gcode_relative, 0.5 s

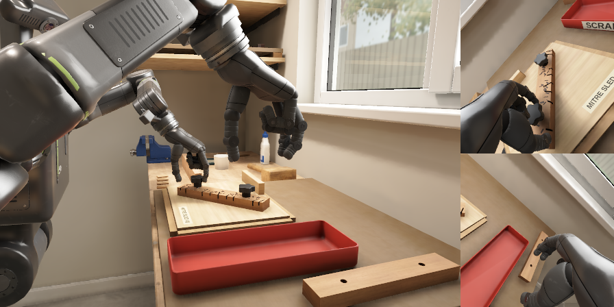R 400 -408 255, 0 0 -100, 100 0 0, 66, tips 15 6 124, 24 88 126, 6 87 125, -10 40 66, -21 39 60. L 390 -3 115, 0 -1 -100, -92 39 -1, 34, tips 15 -15 124, 17 -85 126, 6 -43 74, -10 -40 66, -21 -39 60. Base. Camera 204 -803 332, 35 92 -18, 94 -35 0

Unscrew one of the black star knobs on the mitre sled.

T1 G91 G1 X0.7 Y0.1 Z-0.2 A0.0 B0.0 C0.0 S66.8
T2 G91 G1 X15.0 Y-6.6 Z0.0 A-0.2 B0.0 C-2.5 S32.6
T2 M100 (index) -1.4 4.0 -0.3
M100 (base) 0.2 0.4 0.0
